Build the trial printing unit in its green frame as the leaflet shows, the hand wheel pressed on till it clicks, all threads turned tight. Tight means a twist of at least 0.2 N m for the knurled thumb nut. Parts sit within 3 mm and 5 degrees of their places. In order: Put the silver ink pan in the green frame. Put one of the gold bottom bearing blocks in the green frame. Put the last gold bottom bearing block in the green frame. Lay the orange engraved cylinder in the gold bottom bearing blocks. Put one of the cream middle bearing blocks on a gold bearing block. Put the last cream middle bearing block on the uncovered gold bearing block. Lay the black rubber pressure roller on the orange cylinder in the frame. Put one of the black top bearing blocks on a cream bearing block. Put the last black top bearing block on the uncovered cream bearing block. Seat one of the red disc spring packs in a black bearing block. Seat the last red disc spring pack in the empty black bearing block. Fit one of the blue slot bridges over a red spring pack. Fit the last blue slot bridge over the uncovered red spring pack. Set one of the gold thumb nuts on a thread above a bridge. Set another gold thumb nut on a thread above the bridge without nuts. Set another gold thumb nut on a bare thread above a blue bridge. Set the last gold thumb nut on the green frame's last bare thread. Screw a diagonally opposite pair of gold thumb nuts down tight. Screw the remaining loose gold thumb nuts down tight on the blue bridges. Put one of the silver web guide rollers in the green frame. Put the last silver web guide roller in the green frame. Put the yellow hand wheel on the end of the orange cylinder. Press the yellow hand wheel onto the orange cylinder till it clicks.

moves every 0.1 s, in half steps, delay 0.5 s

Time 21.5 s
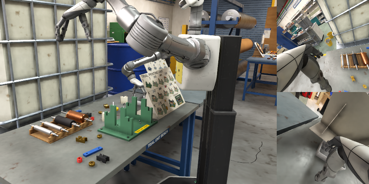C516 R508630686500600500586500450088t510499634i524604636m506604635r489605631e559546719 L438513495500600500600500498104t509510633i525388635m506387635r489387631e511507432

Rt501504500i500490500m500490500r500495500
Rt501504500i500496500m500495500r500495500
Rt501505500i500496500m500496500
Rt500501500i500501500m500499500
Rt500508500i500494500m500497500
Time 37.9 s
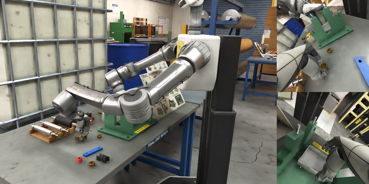C516 R493619556499600502584501446089t510498634i525604635m506604635r489604631e489573650 L439630508500600500464500407018t516467634i516431635m505433635r489436631e504568448

Lt501461482m501511496
R502498502t500502500i500498500m500498500r500498500 L502496502t501461482
R498494504t501505500i500494500m500494500r500495500 L504482502t500461482
R490486508t501508500i500491500m500491500r500491500 L510464506t500461482i504527489
R471476517t502510500i500489500m500489500r500490500 L520436513t500462482
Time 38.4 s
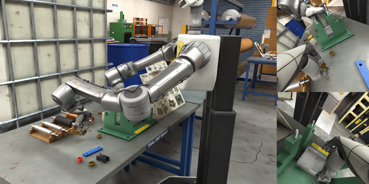C516 R493617556499600502584501446089t510498634i525604635m506604635r489604631e489572650 L439623508500600500464500407018t516467634i517432635m505433635r489436631e503566446

R453470526t502511500i500489500m500489500r500489500 L533414521500504500500t499462483
R431466542500492500500t502511500i500489500m500489500r500489500 L553402532498510500500t499462483e499456480
R414468557500484500500t502511500i500489500m500489500r500489500 L571402542498516498500t498462483m501510496
R408474569500472500500t501509500i500495500m500495500r500495500 L586412551498526496500t498462483
R409482579500460500500t500502500i500495500m500495500r500495500 L594424557500532496500t498463483i504526489
